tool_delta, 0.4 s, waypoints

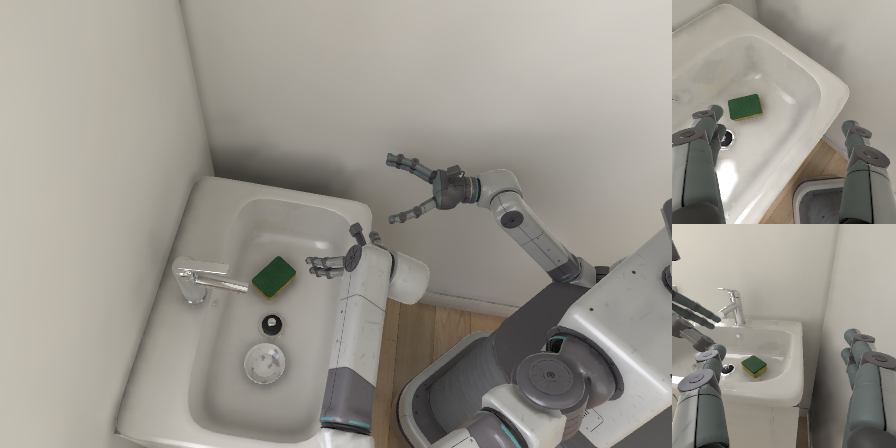R 216 947 603, -100 7 1, 1 -5 100, 126, tips 0 -75 146, 12 74 147, -12 74 147. L 107 972 459, -32 77 56, 87 0 50, 126, tips 0 75 146, 12 -74 147, -12 -74 146. Camera 1913, 8 88 47, 100 -9 0

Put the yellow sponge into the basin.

done
